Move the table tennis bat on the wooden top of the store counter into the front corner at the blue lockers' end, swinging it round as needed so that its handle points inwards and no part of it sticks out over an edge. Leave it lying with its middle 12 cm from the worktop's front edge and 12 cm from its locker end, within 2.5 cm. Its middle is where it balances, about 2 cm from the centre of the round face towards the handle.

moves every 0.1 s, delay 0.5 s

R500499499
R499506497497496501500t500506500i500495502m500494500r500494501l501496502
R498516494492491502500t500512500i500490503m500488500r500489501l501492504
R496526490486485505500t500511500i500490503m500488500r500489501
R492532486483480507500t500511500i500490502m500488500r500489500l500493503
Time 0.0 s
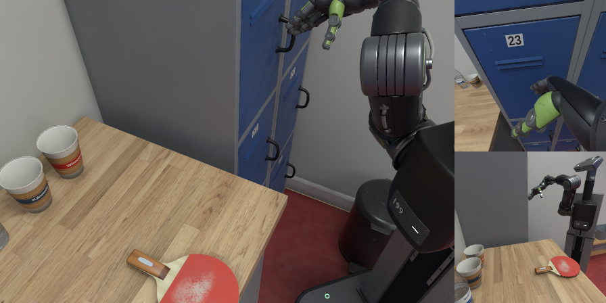C548 R541615442450569448434508574084t516498613i525600610m507602614r489602610l471598591e560588375

R487536481481477509500t500501500i499500500m500499500r500496500
R483536476480477511500t501512499i500495501m500498500r500496500l500496502
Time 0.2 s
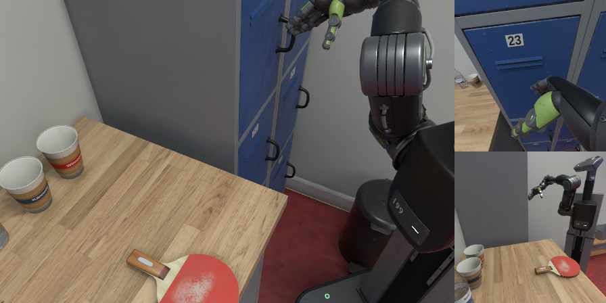C548 R541615442450569448433508574084t516498613i525600610m507602614r489602610l471597591e560588375

R480534469480478513500t500501500i500499500m500497500r500498500l500501500
R478532463481478514500t500503500i500496501l500498501
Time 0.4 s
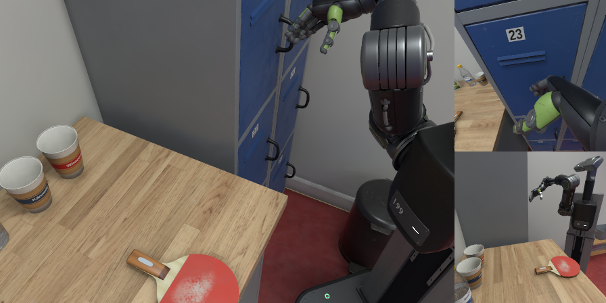C548 R540620441453564439428511568072t516506614i525594612m507594614r489593611l472592594e560587378

R476528458481480515500t500508499i500496501
R476524452481482515500t502526494i500489500m500494499l500497501
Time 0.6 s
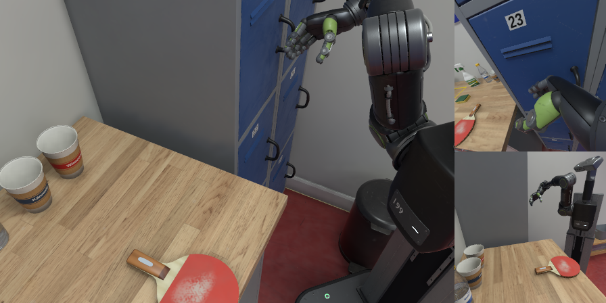C548 R538626437460553425418515555060t516511614i525588613m506587614r489587611l472588595e562584384

R477519448481484514500t500505499i500496500m500498499e496508532
R479514446483486513500t499492501i500504500m500501500e495509529
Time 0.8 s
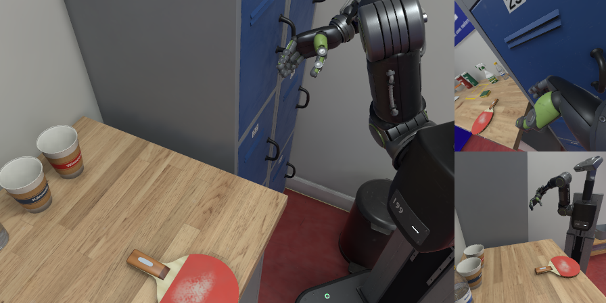C548 R535633432470538413409515538057t517515613i525588613m506588614r489586611l472587596e562583393

R481507444484487512500e494510525
R483502443485488511500
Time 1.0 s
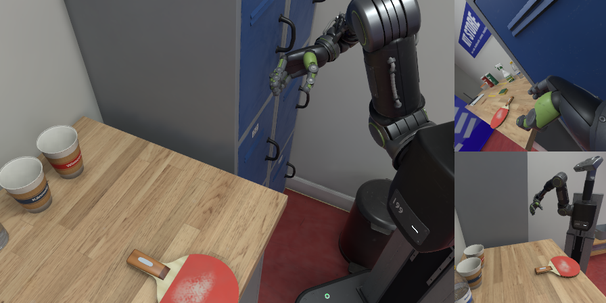C548 R531639424481523405403510521054t516515613i525585613m506585614r489585611l472586596e562583401

R486497442487489510500
R488493442489490509500
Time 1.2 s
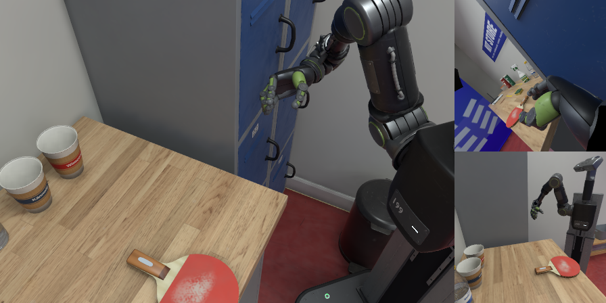C548 R526643414492508401400501508034t517530611i525577614m506582614r489585611l472585597e561584408

R489489442492489508500i500501500
R490486443494489508500
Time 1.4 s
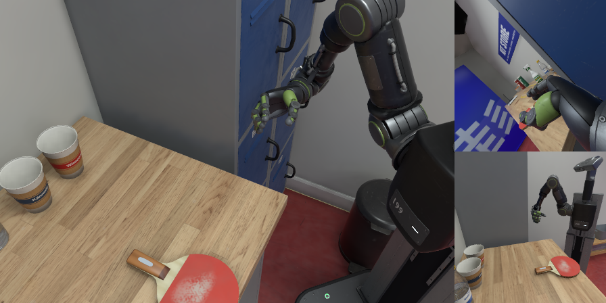C548 R523645403502495400400492498043t516522613i525579614m506583614r489585611l472584597e560586414

R489484444498489508500
R488483445502488509500
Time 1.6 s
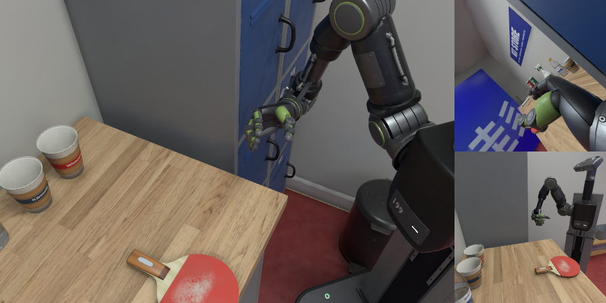C548 R520645392512484402402484491050t516517613i525583614m506584614r489585611l472584597e558588418

R485484445509487511500
R482488446516487512500
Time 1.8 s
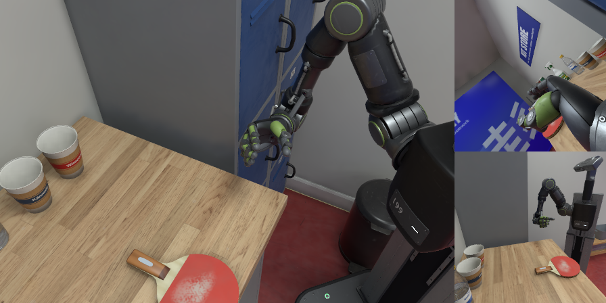C548 R518643380520478405404476485051t516517613i525583614m506584614r489585611l472584597e556590421

R478494451523489514500
R476501459527492515500
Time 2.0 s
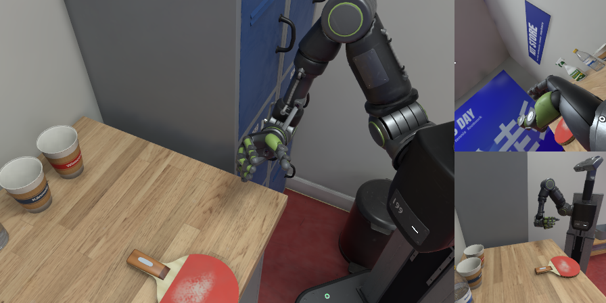C548 R516640369530475408407470478051t516517613i525583614m506584614r489585611l472584597e554592421

R475506470528495516500
R475510478529497516500
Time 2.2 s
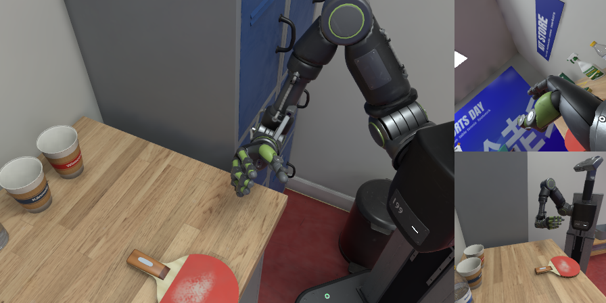C548 R514636358540479411412464469051t516517613i525584614m506584614r489585611l472584597e552592419

R474512484529499517500
R473513488529500518500
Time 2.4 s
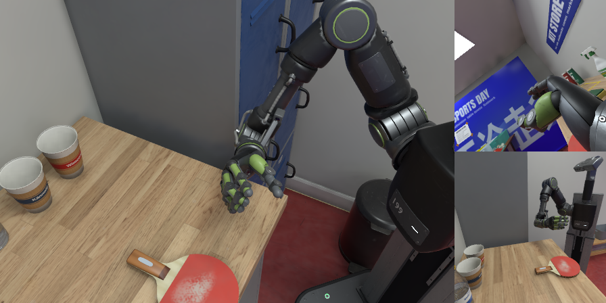C548 R510634347550494413419460456051t516517613i525584614m506584614r489585611l472584597e551591414

R473513491528501520500
R473513495527501520500e505501474
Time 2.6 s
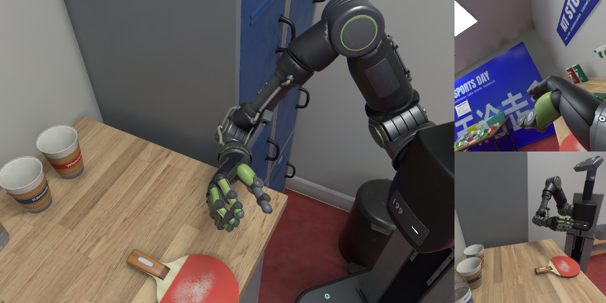C548 R506635340554516417427460445051t516517613i525584614m506584614r489585611l472584597e551589406

R473512497526501521500
R472511500525501522500
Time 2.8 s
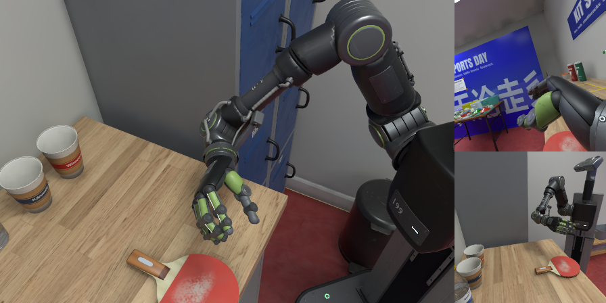C548 R500638336553538424433464436051t516517613i525584614m506584614r489585611l472584597e552588399

R472511501524500523500
R472512502524499523500
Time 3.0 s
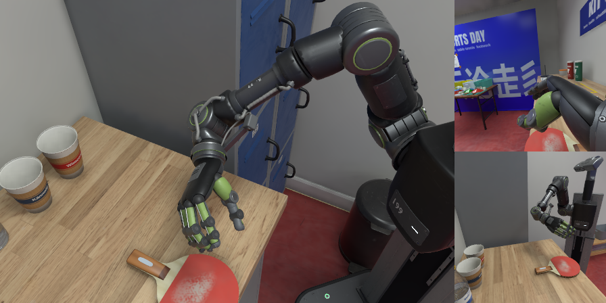C548 R495642334547558433437469429051t516517613i525584614m506584614r489585611l472584597e553587392

R472513503524497523500e500505488
R472513504523496523500e498503498
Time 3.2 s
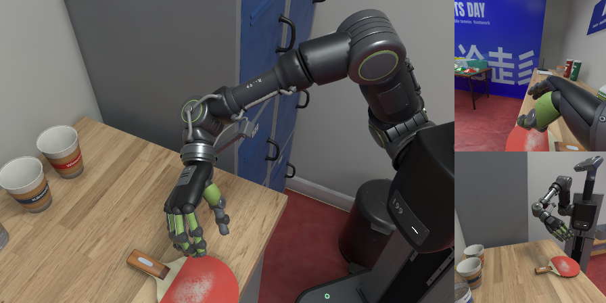C548 R489645334537575446441474423051t516517613i525584614m506584614r489585611l472584597e554588387

R473514506521496522500e496503500
R476515506519495520500e497504497
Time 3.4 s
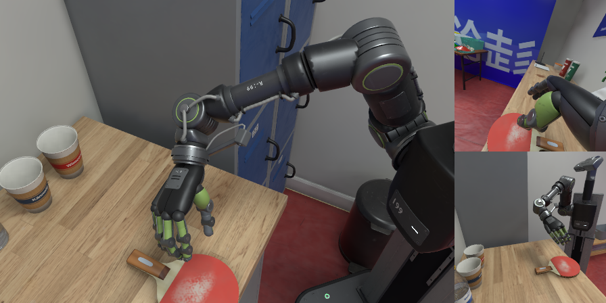C548 R482647334524588460445478419051t516517613i525584614m506584614r489585611l472584597e555588382

R481514504516495517500e497504494
R486514503514495514500e497504495
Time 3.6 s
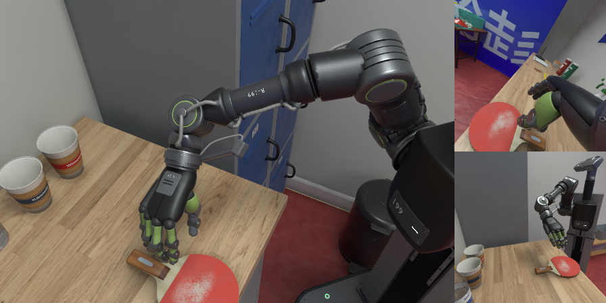C548 R476650335509597476449483415051t516517613i525584614m506584614r489585611l472584597e555590376

R492509502509497509500e498502498
hold
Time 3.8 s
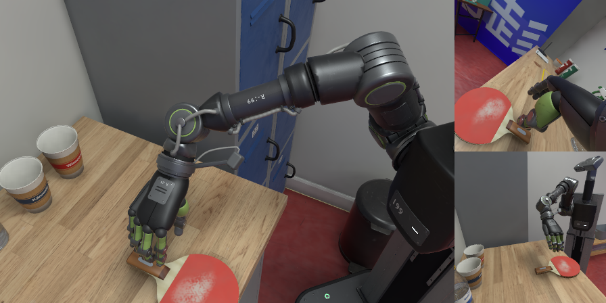C548 R470653336494599491454489412051t516517613i525584614m506584614r489585611l472584597e554591376

R500500501501500501500
hold
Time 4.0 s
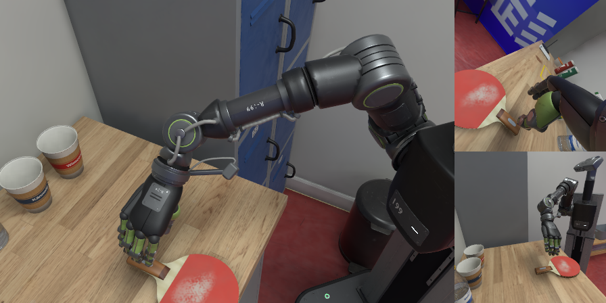C548 R464656338481598503459495409051t516517613i525584614m506584614r489585611l472584597e554592375

hold
hold
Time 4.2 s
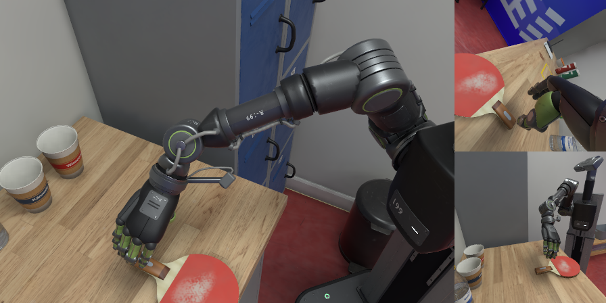C548 R461659339472595511462499408051t516517613i525584614m506584614r489585611l472584597e553593374

hold
R502499499
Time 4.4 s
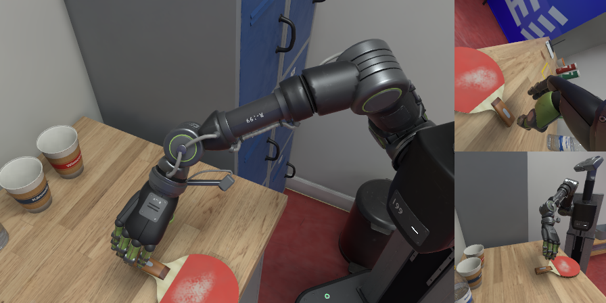C548 R461660339470595512462500407051t516517613i525584614m506584614r489585611l472584597e553593374

R503499499
hold
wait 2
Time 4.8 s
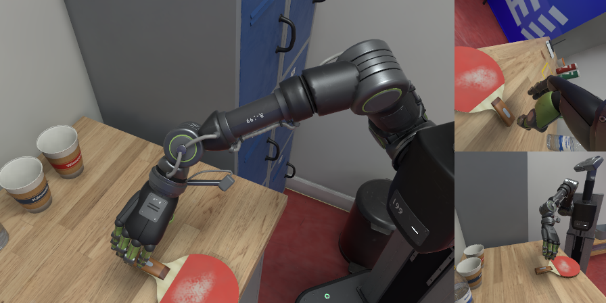C548 R461660339470595513462500407051t516517613i525584614m506584614r489585611l472584597e553593374

R500512500
R500526501
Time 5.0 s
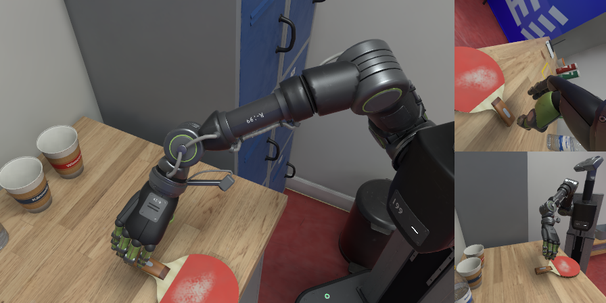C548 R461660339470595512462500407051t516517613i525584614m506584614r489585611l472584597e553593374

R500534501
R500532501
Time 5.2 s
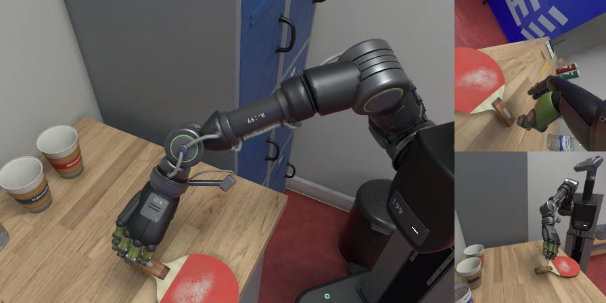C548 R461660339470595512462500407051t516517613i525584614m506584614r489585611l472584597e553593374

R501529500
R501526500
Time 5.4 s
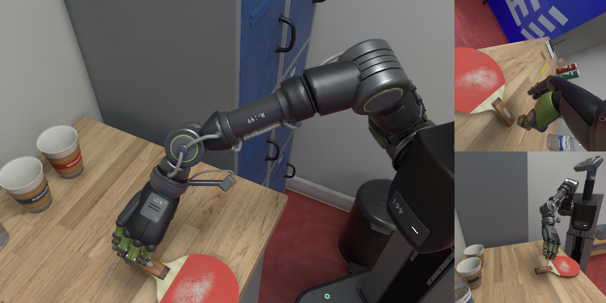C548 R461660339470595512462500407051t516517613i525584614m506584614r489585611l472584597e553593374

R501520500e489506508
R501517500
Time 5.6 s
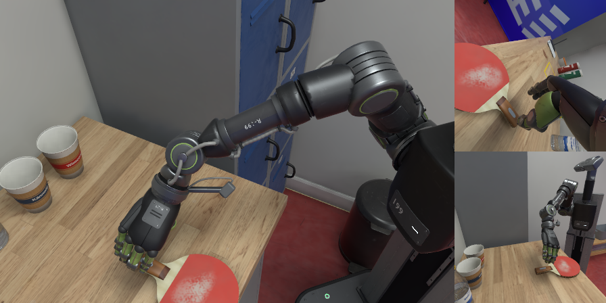C548 R461666339470595512462500407051t516517613i525584614m506584614r489585611l472584597e551594374

R501513500
R501510500
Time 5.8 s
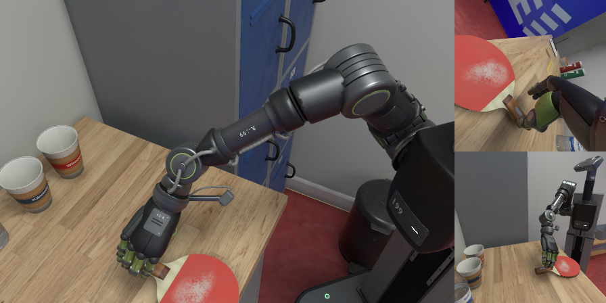C548 R461673339470595512462500407051t516517613i525584614m506584614r489585611l472584597e549595375

hold
hold
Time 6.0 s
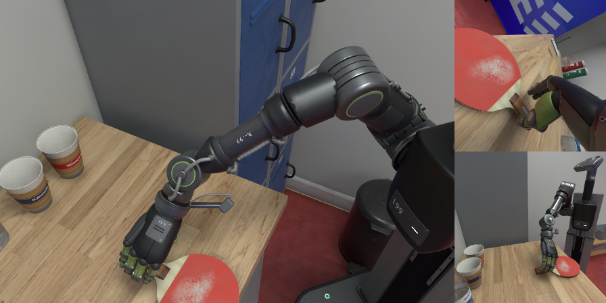C548 R461678339470595513462500408051t516517613i525584614m506584614r489585611l472584597e547597375

R502499499
hold
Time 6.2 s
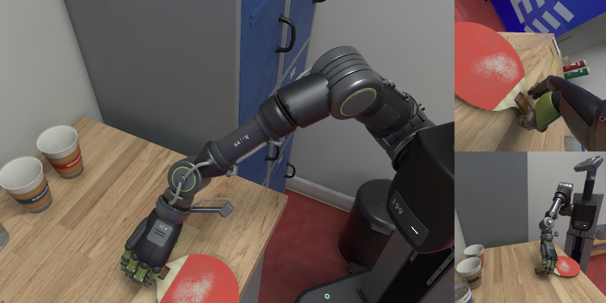C548 R461682340470595512462500407051t516517613i525584614m506584614r489585611l472584597e545598377

hold
Rt500505500i500495500m500495500r500495500l500497501
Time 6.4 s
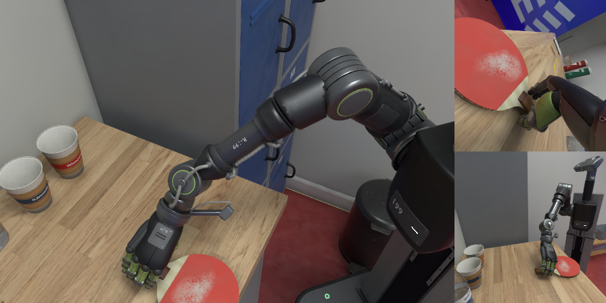C548 R460684340470595513462500407051t516517613i525584614m506584614r489585611l472584597e544599377

R501498500
Rt500505500m500495500r500495500l500496501
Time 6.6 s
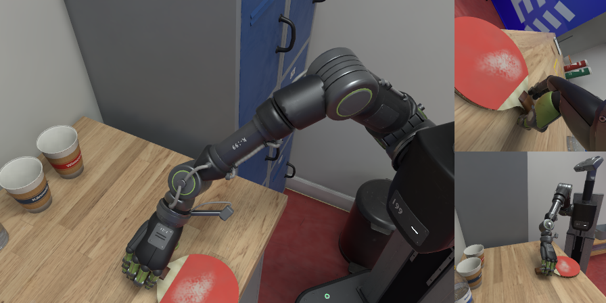C548 R460684340470595512462500407051t516517613i525584614m506584614r489585611l472584597e543599378

Rt500504500m500495500r500495500l500496501
Rt500504500i500501500m500495500r500495500l500496501
Rt500504500i500504500m500495500r500495500
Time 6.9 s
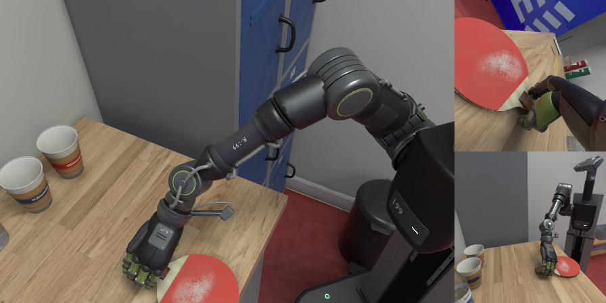C548 R461684340470595512462500407051t516517613i525584614m506584614r489585611l472584597e543599378

Rt500504500i500505500m500495500r500495500l501496501
Rt500504500i500504500m500495500r500495500l501495501
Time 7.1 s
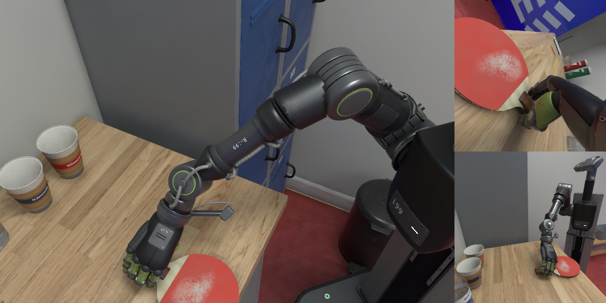C548 R461683340470595512462500407044t516520613i525579614m506581614r489581611l472582597e543599378

Rt500504500i500502500m500495500r500495500
Rt500504500i500501500m500495500r500495500l500496500
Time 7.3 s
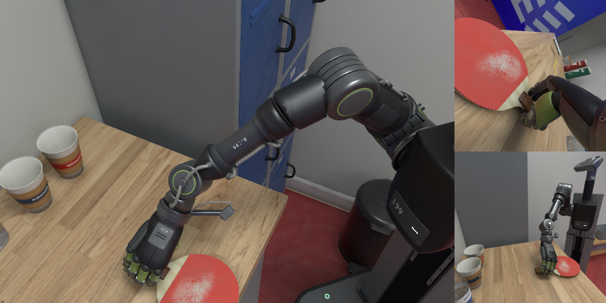C548 R461683340470595512462500407041t516522613i525579614m506578614r489579611l472580598e544598378

Rt500501500m500499500r500497500
R501499500t501510497i500495500m500498499r500502500l499502500
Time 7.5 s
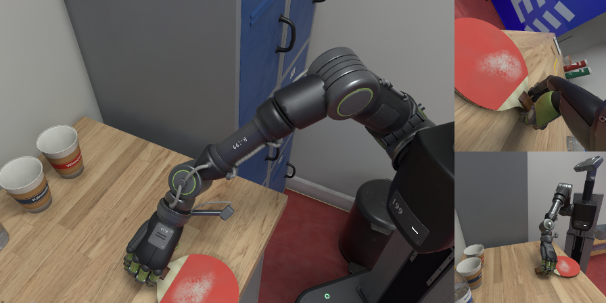C548 R461683340470595512462500407037t516524613i525580614m506575614r489575611l472578599e544598378

R503499504500498500500t502519493i500490500m500495498
R505499508500495500500t503525490i499487500m500492497r500503500
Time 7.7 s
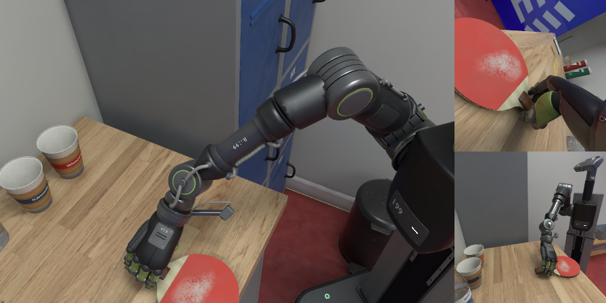C548 R461683340470595512462500407035t516526613i525584614m506572614r489572611l472575599e544598378

R506498511500492500500t503521492m500490497
R506497511500490500500t502518493i500493500m499486496l500499500
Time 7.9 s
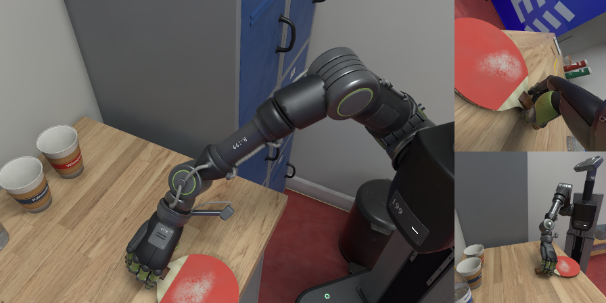C548 R461683340470595512462500407034t516528614i525584613m506570615r489569611l473572599e544598378

R506498512500488500500i500492500m499485496r500499500
R507499513500486500500t500518493i500491499m500485496r500498500l500498500
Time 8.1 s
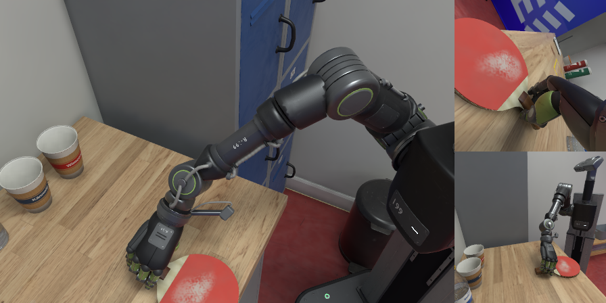C548 R461683340470595512462500407032t516528613i525583614m506571615r489569611l473569599e544598378

R508499515500484500500
R509498517500482500500
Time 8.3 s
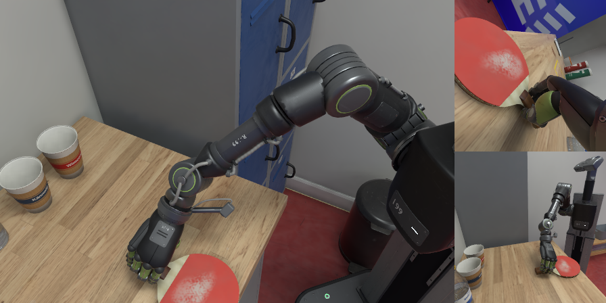C548 R461683341470595511465500406025t517534612i525576614m507573615r489571611l472573599e543598380

R509498518500481500500
R509499518500481500500
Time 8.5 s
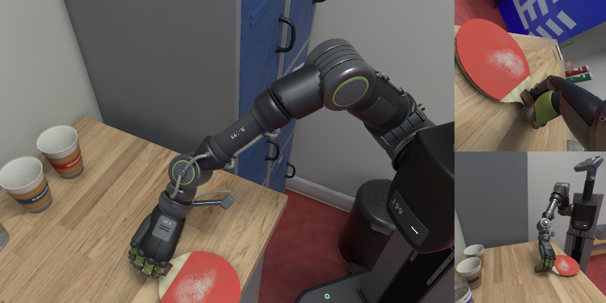C548 R462683343469595509471500404024t518534612i524577614m506573615r489572611l472573599e543597383

R509499518501481500500e493506517
R509499518501480500500
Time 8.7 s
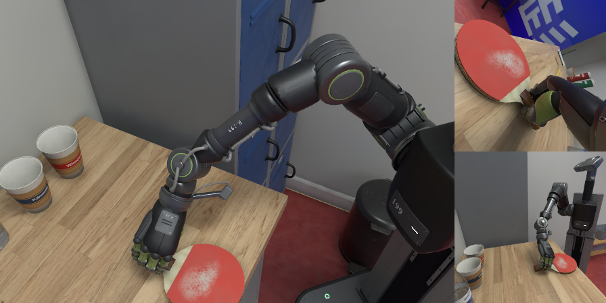C548 R463683346468595506480500402024t518534612i524576614m506572615r489571611l472572599e542597386

R509499518500481500500
R508499516500483499500
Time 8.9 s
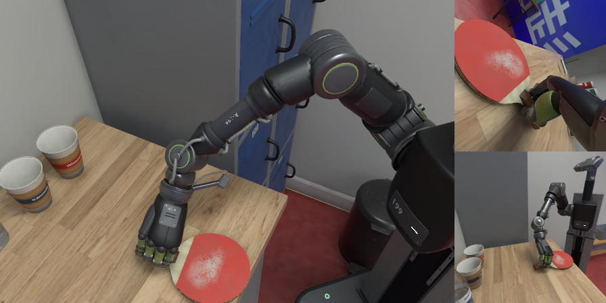C548 R465683349468595502493500400024t517533612i524575614m507572615r489570611l472571599e541597390

R507499514500485499500
R506500512501486500500t499519493i500493500
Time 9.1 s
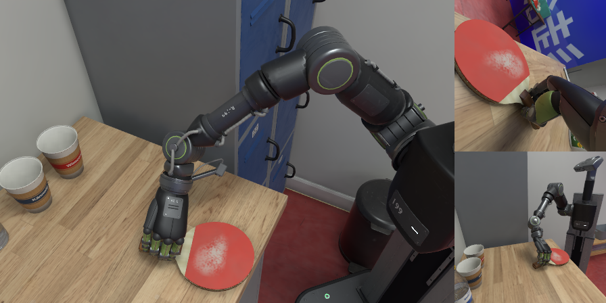C548 R466683353467595498506500400024t517533612i524575614m507572615r489570611l472571599e539598393

R506500511500488500500
R506500509500490500500
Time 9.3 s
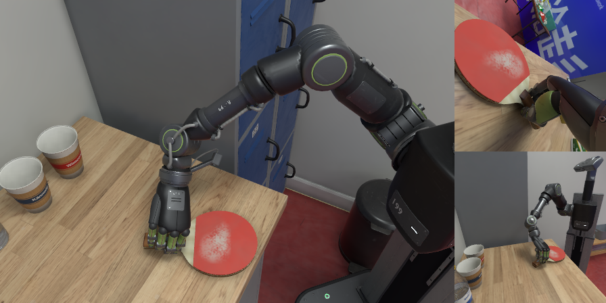C548 R468683357468594494520500402024t517533612i524575614m507572615r489570611l472571599e538599397

R505500509500493500500e498502498
R505500508500496500500e499500496
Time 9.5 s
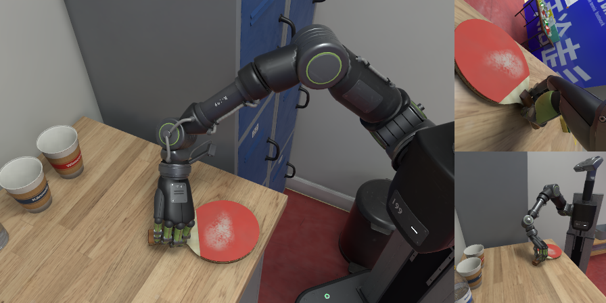C548 R469683360469595489532500405024t517533612i524575614m507572615r489570611l472571599e537601399

R504499505501498500500
hold
